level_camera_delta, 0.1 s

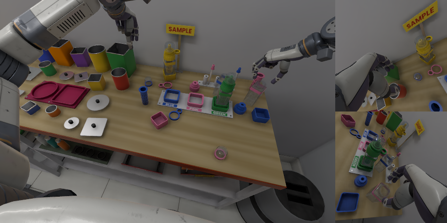R 384 385 475, 0 100 0, -83 0 56, 52, tips 15 13 125, 24 80 126, 7 80 125, -10 40 66, -22 39 60. L -135 288 572, 0 100 0, -6 0 -100, 48, tips 15 -15 124, 24 -78 125, 6 -79 125, -10 -40 66, -21 -39 59. Base. Camera 531, 0 79 62, 100 0 0

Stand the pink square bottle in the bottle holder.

R499510500500499500493t500505500i500495500m500495500l500500500 L500500500500500500499t500500500i500500500m500500500r500500500l500500500 B500500500
